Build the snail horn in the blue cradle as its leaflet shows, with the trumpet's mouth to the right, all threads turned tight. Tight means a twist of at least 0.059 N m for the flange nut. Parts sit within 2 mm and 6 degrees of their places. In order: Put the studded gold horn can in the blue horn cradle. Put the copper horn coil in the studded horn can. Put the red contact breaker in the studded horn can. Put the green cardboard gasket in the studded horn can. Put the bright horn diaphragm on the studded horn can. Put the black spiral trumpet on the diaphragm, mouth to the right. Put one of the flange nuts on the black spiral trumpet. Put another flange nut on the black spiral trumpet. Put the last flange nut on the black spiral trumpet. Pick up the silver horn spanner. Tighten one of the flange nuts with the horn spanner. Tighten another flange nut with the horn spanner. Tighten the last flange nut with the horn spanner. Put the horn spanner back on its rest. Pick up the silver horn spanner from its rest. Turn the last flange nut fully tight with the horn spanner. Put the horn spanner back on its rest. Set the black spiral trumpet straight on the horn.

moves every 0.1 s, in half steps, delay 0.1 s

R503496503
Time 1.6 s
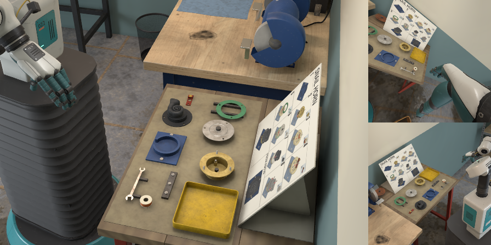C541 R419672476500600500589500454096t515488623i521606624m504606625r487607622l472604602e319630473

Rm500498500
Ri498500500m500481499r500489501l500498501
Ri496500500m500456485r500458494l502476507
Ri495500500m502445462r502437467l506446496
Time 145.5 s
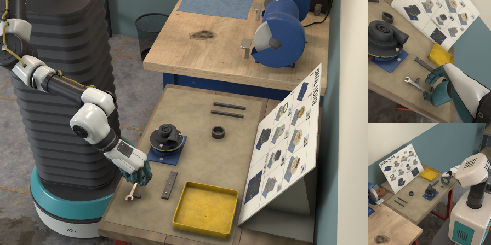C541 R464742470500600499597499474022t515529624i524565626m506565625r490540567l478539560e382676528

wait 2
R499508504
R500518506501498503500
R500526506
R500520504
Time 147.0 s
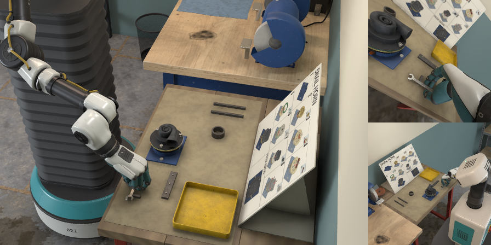C541 R464747470499600500597501475011t515533624i524559625m506559625r490540567l478539560e385678530

Rt500504500i500495500m500496500
Rt500499500m500495500
Rt500502499i499498499m500499499r500500499
Rt501508498i499497499m500498499r500500498l501500498
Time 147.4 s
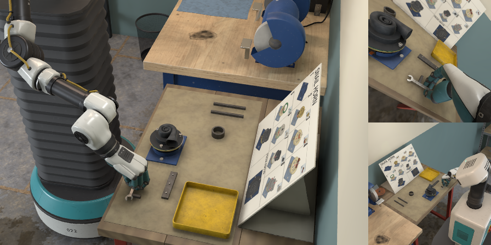C541 R464747470499600500597501475005t515534625i524554626m506554626r490540567l478539560e385678530

Rt501513496i499496498m500498498r500500497l501500497
Ri499495498m500496498r500500497
Rt501512497i498494498m499495498r500500497l501500497
R501488503t501511497r500500497
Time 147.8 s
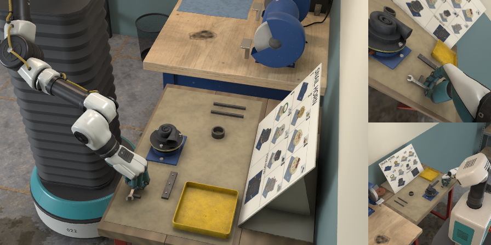C541 R464747470499600500597501475003t515536624i524554625m507555625r490540563l479539557e385678530

R501474503r500500497l500500498
R499462502m500494497r500500497l500500498
R497456501
R499462504r500501497l500501498
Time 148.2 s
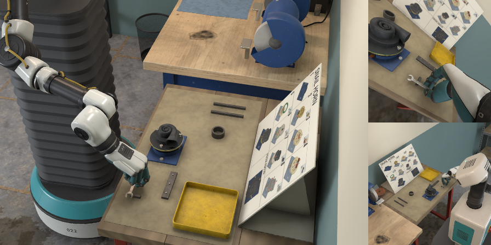C541 R464742470499600499597501475003t515536624i523554626m506555625r490540559l479539554e382676528

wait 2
R499496502r499501499l500501498
hold
R499496504500502500500
R498492516500520500500r500502499
